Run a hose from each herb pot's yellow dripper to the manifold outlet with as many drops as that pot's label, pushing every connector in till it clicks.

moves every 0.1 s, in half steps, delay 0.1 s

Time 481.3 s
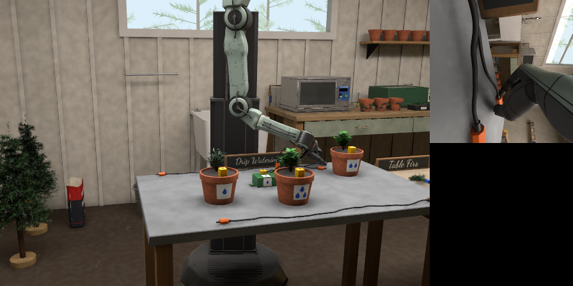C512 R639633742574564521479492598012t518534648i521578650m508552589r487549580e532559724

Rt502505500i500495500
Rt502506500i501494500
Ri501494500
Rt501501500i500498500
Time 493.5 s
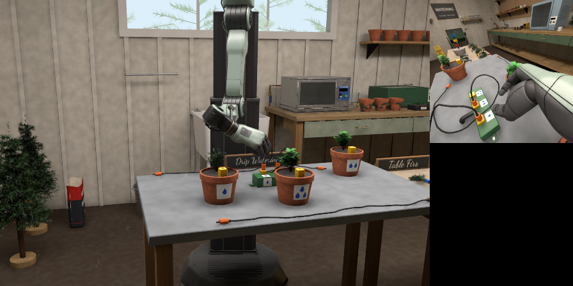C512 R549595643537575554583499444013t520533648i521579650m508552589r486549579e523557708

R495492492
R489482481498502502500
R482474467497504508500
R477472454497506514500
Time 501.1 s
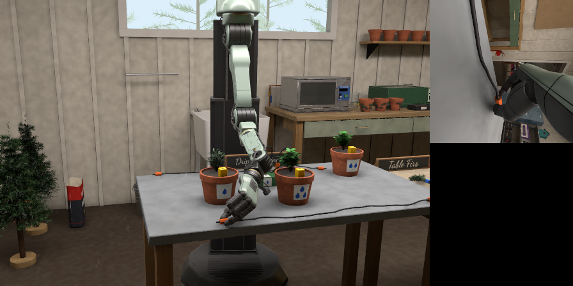C512 R511633556426564478522492403013t519533648i521579650m508552589r486549579e534568679

R498504500
Rt502499501
Rt502501500
Rt502504500i500496500
Rt502505500
Ri500496500
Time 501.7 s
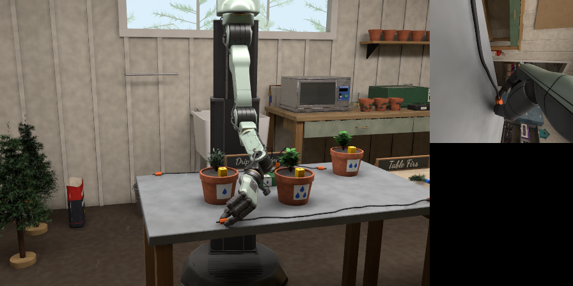C512 R511633557426564478522492403011t517535649i521578650m508552589r486549579e534568679

Rt502505500i500496500
Rt502505500i500496500
Rt502505500i500496500
Rt502503500i500496500
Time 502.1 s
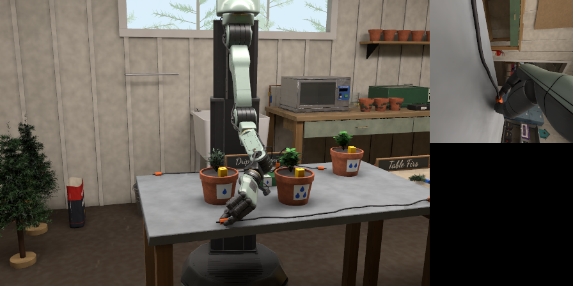C512 R511633557426564478522492403005t517539649i521573650m508552589r486549579e534568679

Rt503508498i501493498m500500499r500500499
Rt504516495i503485495m500500496r500500496
Rt505523491i504479491
Rm500500496r500500496
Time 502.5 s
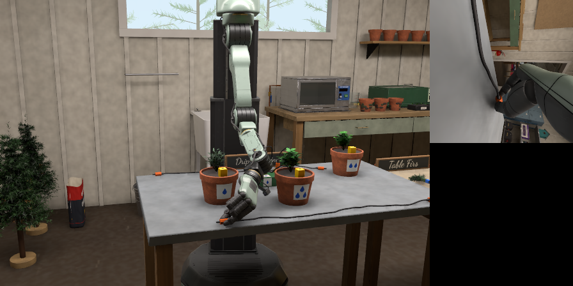C512 R511633556426564478522492403002t518541648i522572650m508553587r486549577e534568679

Rt504522492i504478491m500500496r500500497
Ri503478492m500500496r500500497
Rm500500496r500501497
Rt504526490i504473489m500500496r500501497
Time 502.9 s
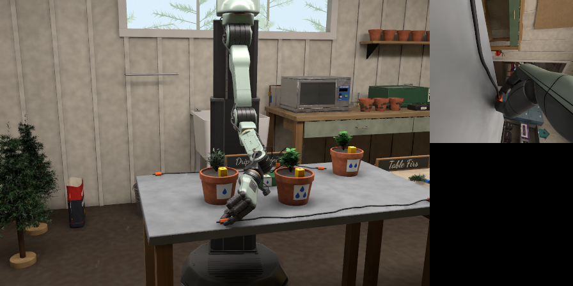C512 R511633556426564478522492403001t518541648i521572650m508553582r487549573e534568679

R500500500t506534486i507466484m500500496r500501497
R500496500t507539482i508461480m500500497r500501497
R500490500t507537484i507464482m500501497r500501497
R500482500t506530488i506470487m500501497r500501497
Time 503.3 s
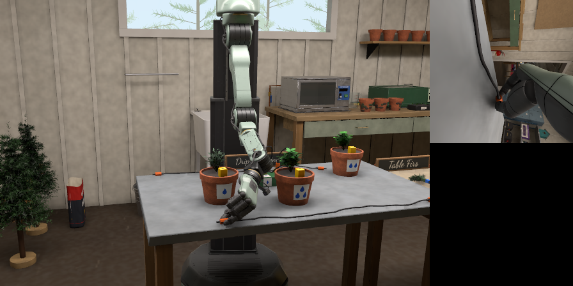C512 R511633556426564478522492403001t517541648i521571650m509553578r486550569e534568679

R498476502t505524492i504477491m500501497r500501497
R496466502502498498500t505519494i503482493m500501498r500501498
R492442499504496494500r500501500
R486422499509494491500t504521493i503479492m500500501
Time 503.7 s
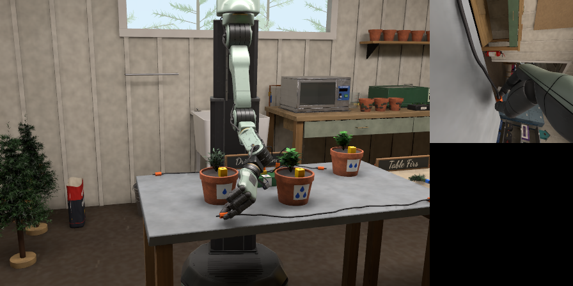C512 R510626557427565478523493403002t517541648i522571650m509554574r486552566e533569681

R480414500513492485500t505526491i504476490
R476414500515490483500t505530489i505472488r500500501
R472410500517490481500t507535485i507467484
R466402499520488477500t507539482i507463481
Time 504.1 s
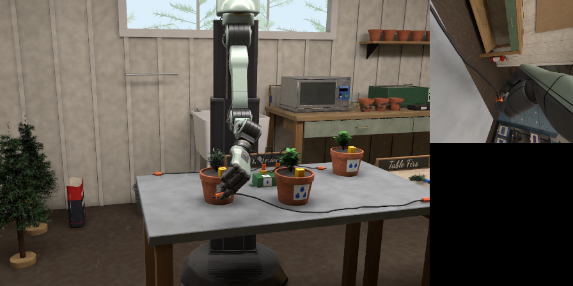C512 R506608557436575480529499404002t517541648i522571650m509554575r486552567e529570683

R462394499522486476500t508540481i507461479
R458390501524484476500
R458392501524486476500
R458394499524486474500
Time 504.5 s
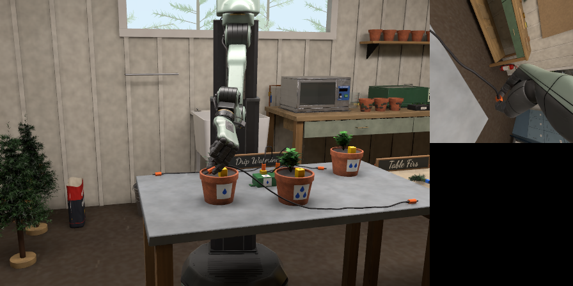C512 R499586558452587486541508409001t517542648i522571650m509554575r486552567e522564672

R468400502526486474500
R491416507526486474500
R523440514524486474500
R557466518524486476500
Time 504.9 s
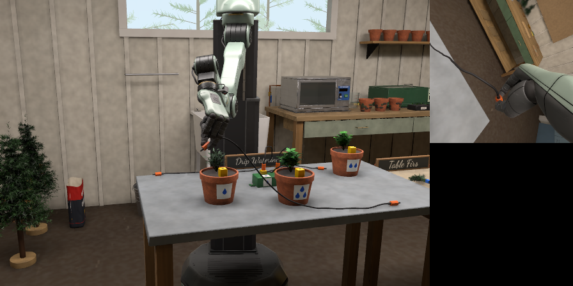C512 R496567559471596498553514417001t517542648i522571650m509554575r486552567e511550656

R583488522526486476500
R599500523526486474500
R603504524524486474500
R605508524524486474500
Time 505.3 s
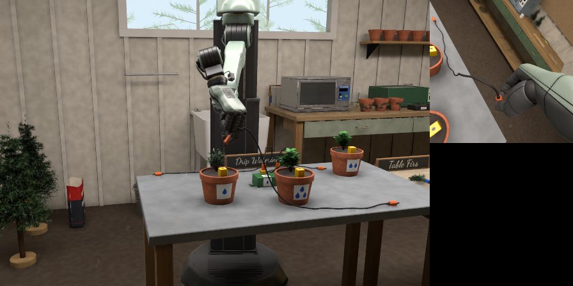C512 R515564565488598513566518427001t517542648i522571650m509554575r486552567e512544650

R603512524524486474500
R605514524524486474500
R605518524524486476500
R602522526524486476500
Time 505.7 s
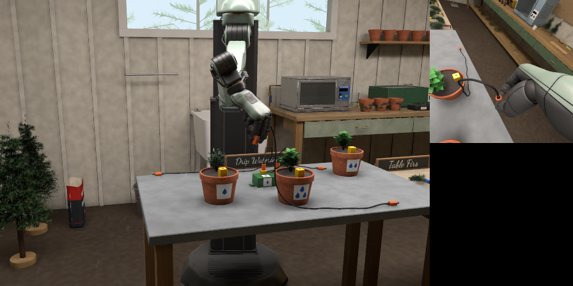C512 R538566571503596529577516438001t517542648i522571650m509554575r486552567e518543648

R600528528524486474500
R598534529524486474500
R592542531522488474500
R586550535522488476500
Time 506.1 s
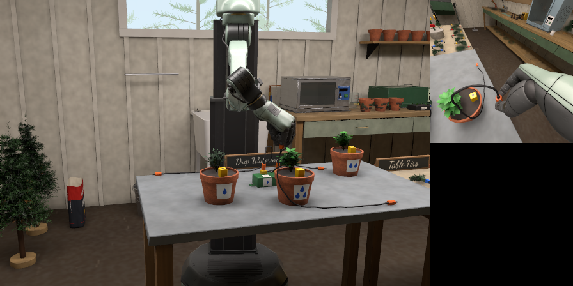C512 R561572578516587546586511450001t517542648i522571650m509554575r486552567e525541646

R576558536520488477500
R558558534517490481500
R538550529511494487500
R519534517505498492500
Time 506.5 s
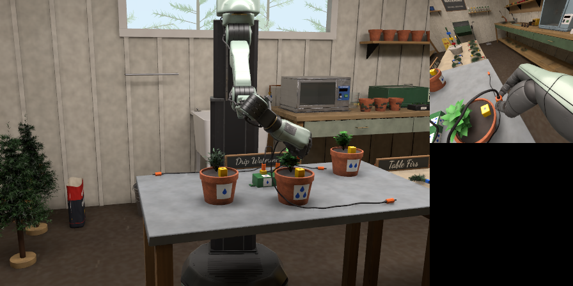C512 R576584586523577560591504459001t517542648i522571650m509554575r486552567e530542646

R507518511502500498500
R502508504t509538482i507463481
R500504502500500500500t509532487i506469486m500500499r500500499
R500500500t508525491i504475490m500501498r500501498
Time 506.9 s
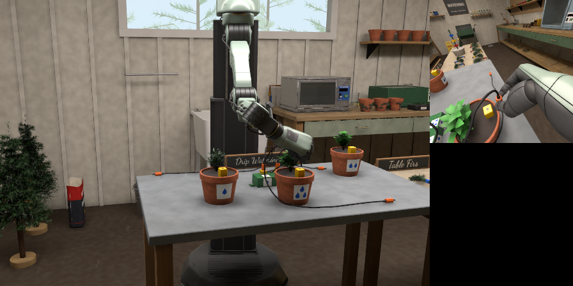C512 R577587588525575561591503460001t517542648i522571650m509554575r486552567e531543648

Rt507518494i503482493
Rm499500500r499500500
R500500500t504519494r500499501
hold
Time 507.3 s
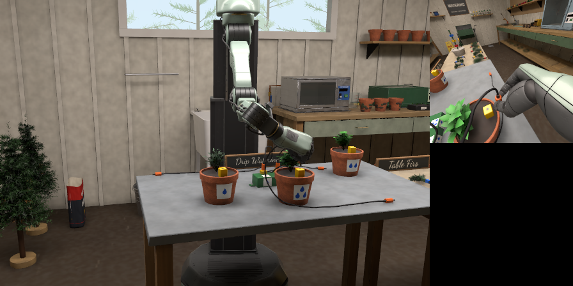C512 R577587588525575561591503460003t520541649i521571650m508555574r486552566e531543648

hold
hold
hold
hold
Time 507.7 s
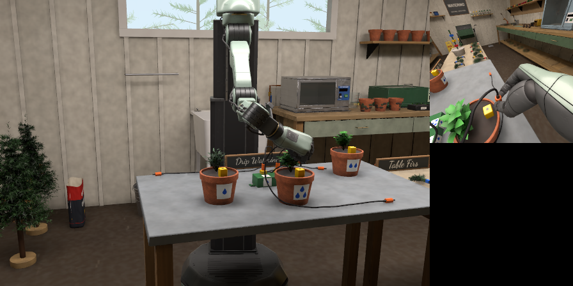C512 R577588588525575561591503460003t520540649i522571650m508554574r486552567e531543648

hold
R501502510
R500504520498500498500t502520493m500500501
R501508534498500496500
R501510544498500496500
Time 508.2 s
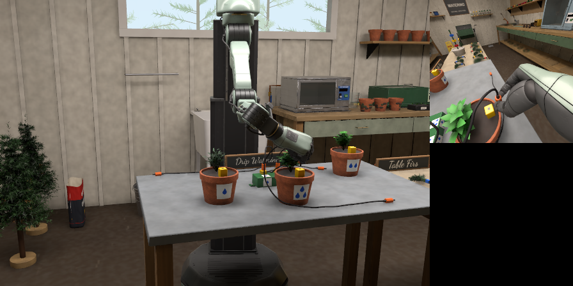C512 R578588590525575561591502459003t519540649i522571650m508554575r486552567e531546650

R501510540498500496500
R502510528498500496500
R505512514
R506514506
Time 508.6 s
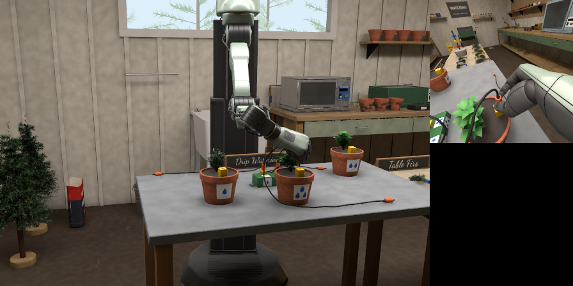C512 R578590598528576559591499459003t519541649i522571650m508554575r486552567e530554659

R506512502
R504510502t502520494
R502508500
R500510500
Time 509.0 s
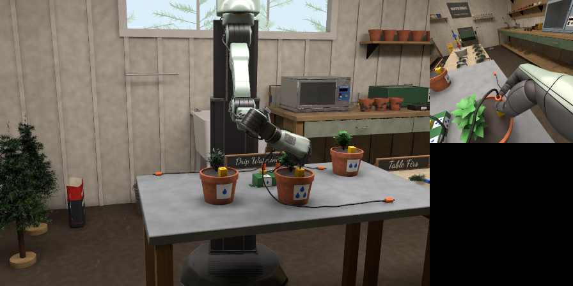C512 R579593599528576559591498459003t519541649i522571650m508554575r486552567e531555660

R500512500
R500516502t503524491i504478491
R500514502t502528489i504474489
Rt503532487i505471487
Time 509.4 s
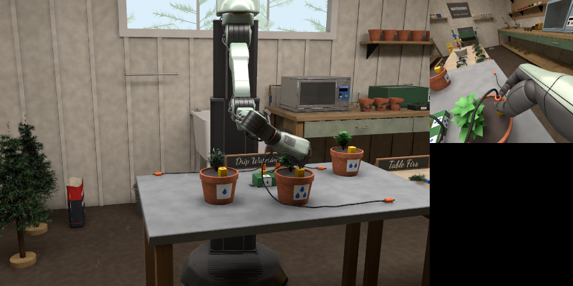C512 R579594599528576559591498459003t520540649i522571649m508554575r486552567e530555659

Rt503535485i501467484
Rt511538482i495468482
Rt517540481i504465481
Rt519542480i506467482
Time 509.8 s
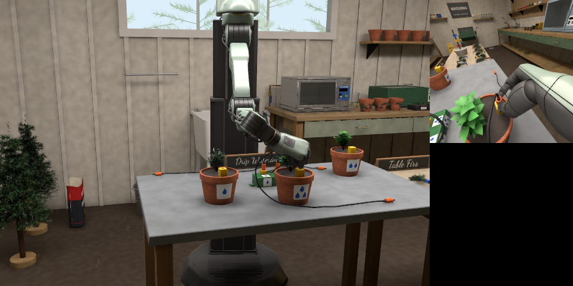C512 R579595600528575560591498460000t509541647i523567649m508554575r486552567e530555660

Rt519541481
hold
R504506496t519543480i506469483
hold
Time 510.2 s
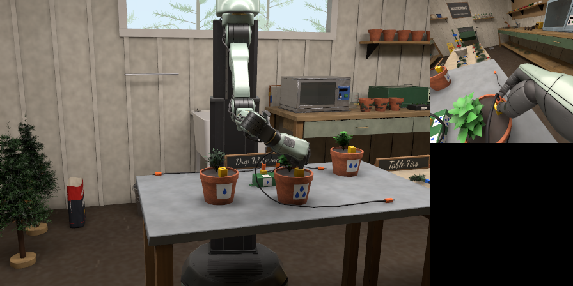C512 R579595600528575560591499460001t512540648i523566648m508554575r486552567e530555660

hold
hold
hold
Rt508545478i507469484
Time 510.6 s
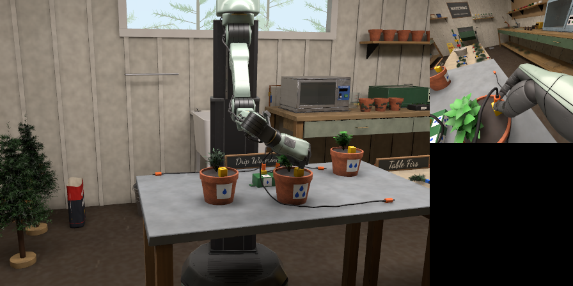C512 R579595599528575560591499460003t521539649i522567648m508554575r486552567e531555659

hold
hold
hold
Rt505544478i507468483
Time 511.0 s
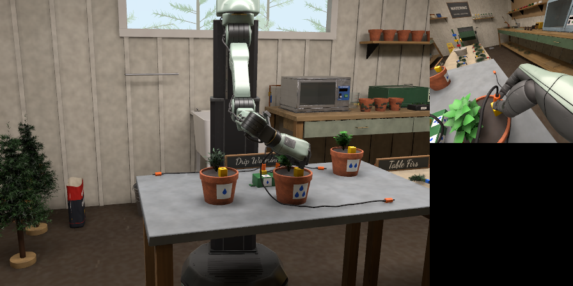C512 R579595599528575560591499460002t522539649i522567649m508554575r486552567e531555660

hold
hold
hold
hold
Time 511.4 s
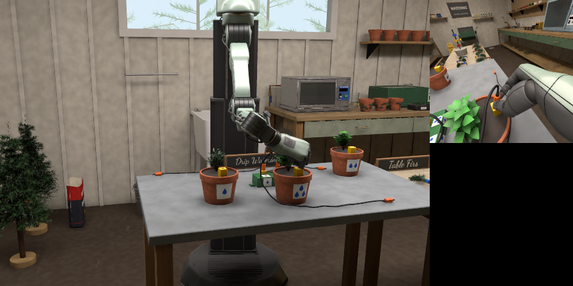C512 R579596599528575560591499460002t523540649i522568649m508554575r486552567e530555660

Rt503543479i507467483
hold
hold
hold
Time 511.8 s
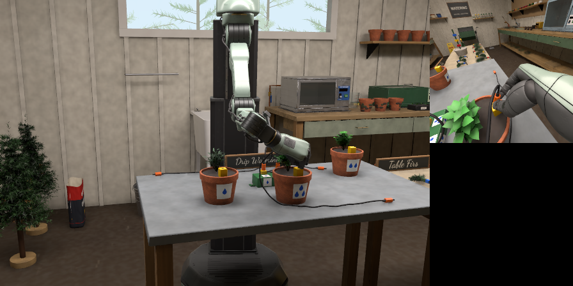C512 R579596600527575560591499460002t523540649i522568649m508554575r486552567e531555660

hold
hold
Rt502543479i507466482
hold
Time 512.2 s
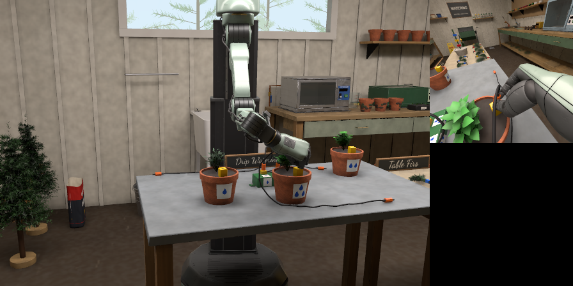C512 R579596600527575560591499460002t523540649i522568649m508554575r486552567e531555660

hold
hold
Rt501543479
hold
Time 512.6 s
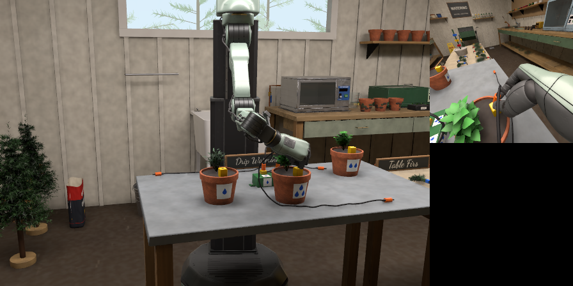C512 R579596600527575560592499460002t522540649i522568649m508554575r486552567e531555660

hold
Rt504534483i506471484
hold
Rt500496502i499508503m500498514r500497513
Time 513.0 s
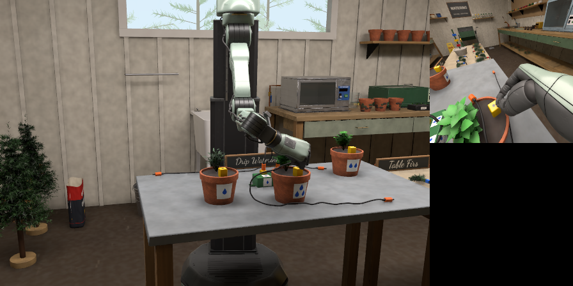C512 R579596599528575560591499460000t520550646i523561647m508554575r486552567e531555660

Rt500499502i499505503
Rt499501502i499503503
Rt500503501i500499501r500500503
Rt500502500i501495500
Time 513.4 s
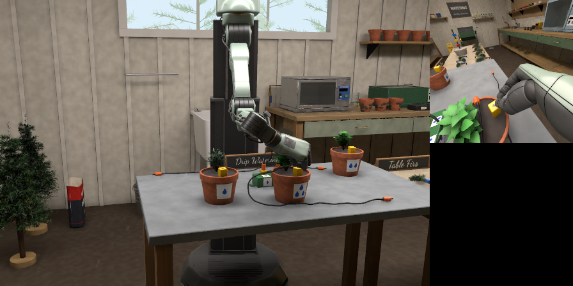C512 R579596599528576559591498459000t520548648i522567650m508552589r486549579e531555660

Rt502517494i503481493m500500498r500500498
Rt504533485i506466483m500500496r500500496
Rt505534484i507467482
Rt504526488i505476488m500500496r500500496
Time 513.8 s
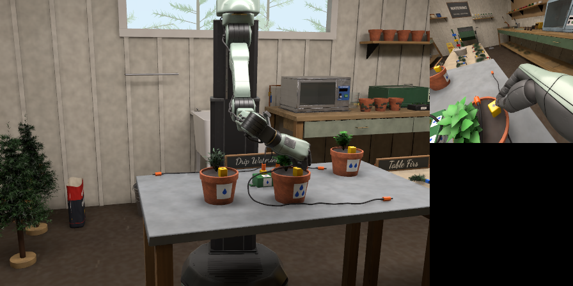C512 R579596599528576559591498459000t519550648i522562650m508552587r486549578e531555660

Rt503517493i503484493m500500496r500500497
Rt502508496i502491497m500500496r500500497
Rt501500499i501499500m500500496r500501497
Rt500500499m500500496r500501497
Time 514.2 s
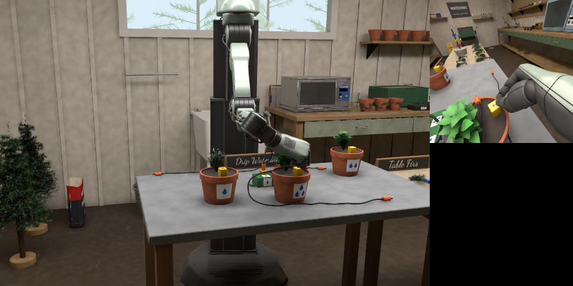C512 R579596599528576559591498459000t519551648i524563650m508553582r487549573e531555660

Rm500501497
Rm500501500r500501500
Rm500500502
R502498500500502502500t500501499i500500499m500500503r500500502
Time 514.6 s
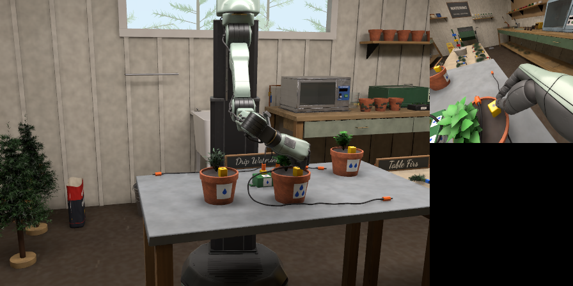C512 R579596599528576559591498459000t519549648i523564651m508553578r486550571e531555660

R504492498500504504500t500494500i499506500m500499505r500499504
R510488497500510506500t500486501i498514501m500500507r500499506
R516484497499516510500t501484501i498515501m500500507r500499506
R520482500499522514500i498510500m500499504r500499505
